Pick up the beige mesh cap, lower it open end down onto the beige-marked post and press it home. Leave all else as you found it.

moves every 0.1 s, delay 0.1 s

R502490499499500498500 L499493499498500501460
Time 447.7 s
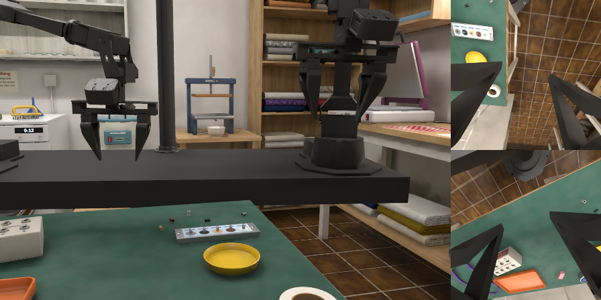C509 R449534419499600501600501507066 L544511391500600501600500507066

L490497500500498503460
L475503500503494505475
L456512500506490508500
L441520500510487510500
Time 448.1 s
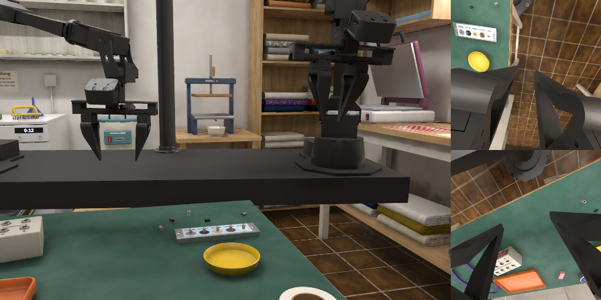C509 R449534419499600501600501507066 L541512391498600503599502510023

L432525500513485511500
L429527500514485511500
L427528501516485509500
L426528503516486508500
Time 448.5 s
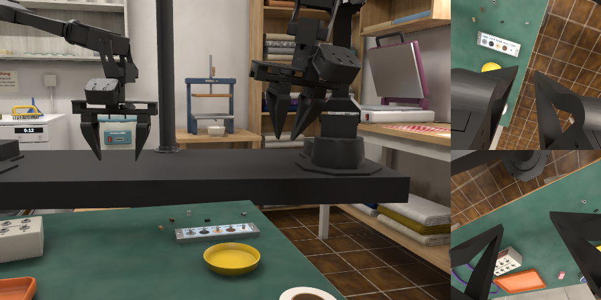C509 R449534419499600501600501507066 L522521391486598515596510527023

L426528505517486507500
L426530506517487506500
L427530506517488504500
L428531506517489503500
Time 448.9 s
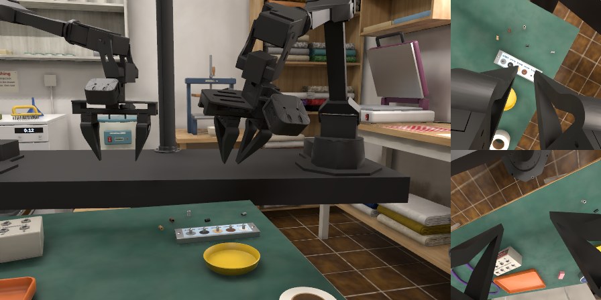C509 R449534419499600501600501507066 L500531392476592530589509544023

L430533506516490502500
L434537505514491502500
L445536504510494502500
L461532503505497502500
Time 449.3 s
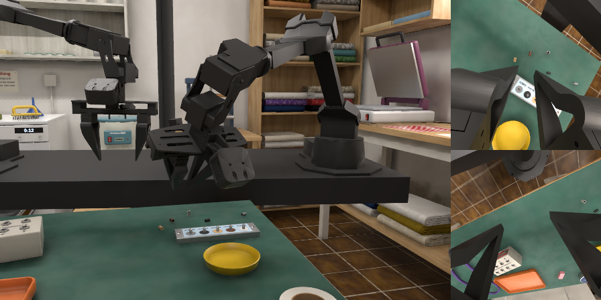C509 R449534419499600501600501507066 L480543394471586542583501555023

L476521502
L486509500
hold
hold
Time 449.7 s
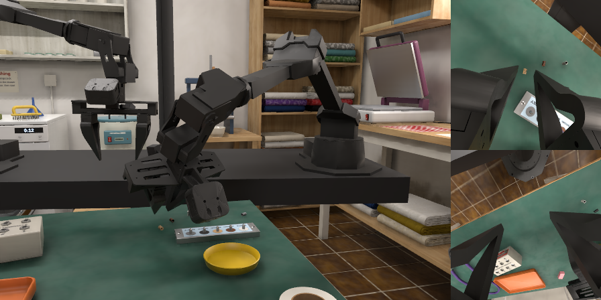C509 R449534419499600501600501507066 L473552395471584546583498556023

hold
hold
L498504498498499503494
L501513498
L501517501499499503500
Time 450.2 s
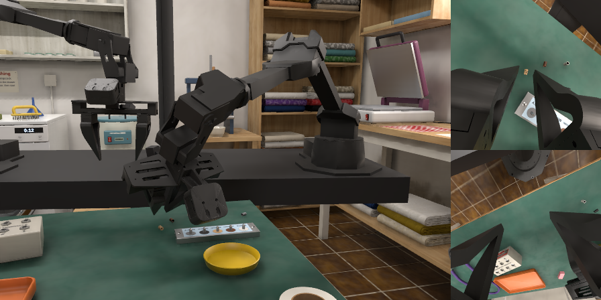C509 R449534419499600501600501507066 L473553395470584545582499557017

L501513502
L499507502
hold
hold
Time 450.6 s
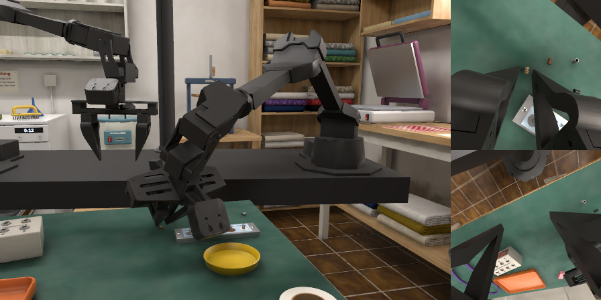C509 R449534419499600501600501507066 L473558396469584545582500557017

L498497500
hold
hold
L498496500
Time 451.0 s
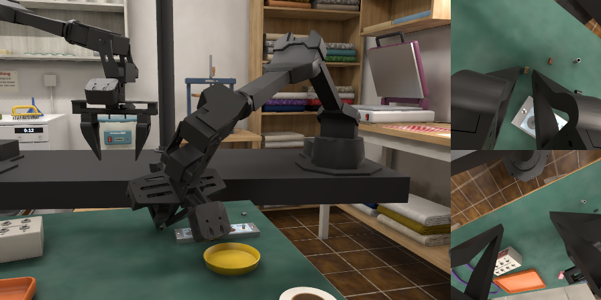C509 R449533419499600501600501507066 L473559396469584545582500557017

L498497501
L498498501
L498498501
hold
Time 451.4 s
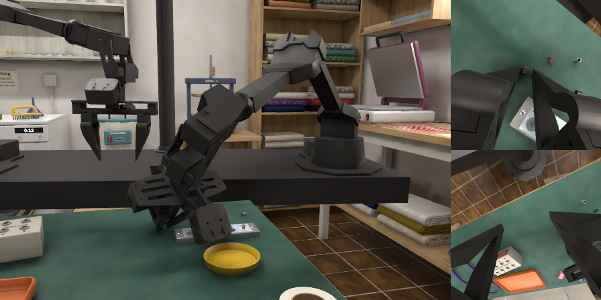C509 R449533419499600501600501507066 L474560396469584545582500557017

hold
hold
R502490499 L497496500498501501483
hold
hold
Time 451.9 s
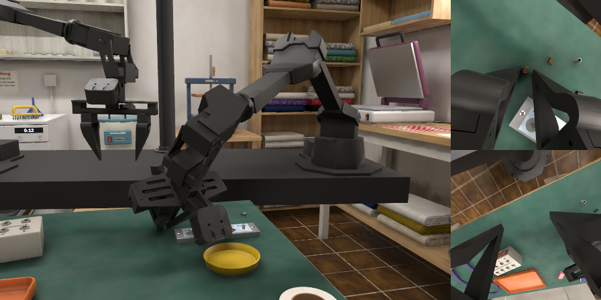C509 R449533419499600501600501507066 L474560396468583545582500558016

hold
L496487499
L496473497496500503500
L496460497
L497449497495500504500
L496444496495500504500
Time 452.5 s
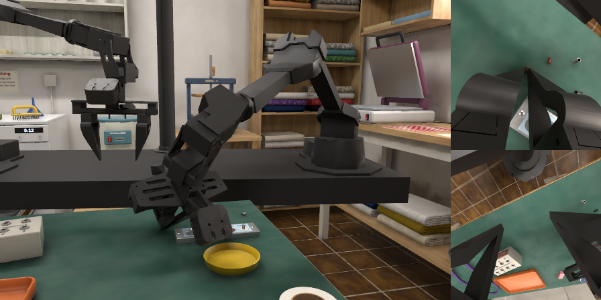C509 R449533419499600501600501507066 L474560397469583545582500558005

hold
hold
hold
hold
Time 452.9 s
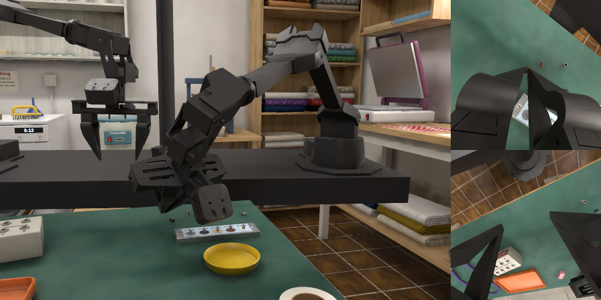C509 R449533419499600501600501507066 L474553397468584545582500558005

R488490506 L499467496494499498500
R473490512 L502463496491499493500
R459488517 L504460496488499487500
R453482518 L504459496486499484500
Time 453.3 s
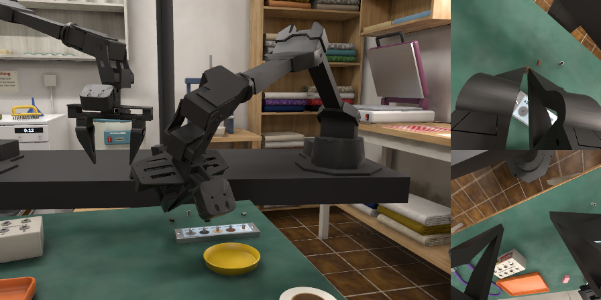C509 R445536421496600502600503507066 L476552397474586543581495559005

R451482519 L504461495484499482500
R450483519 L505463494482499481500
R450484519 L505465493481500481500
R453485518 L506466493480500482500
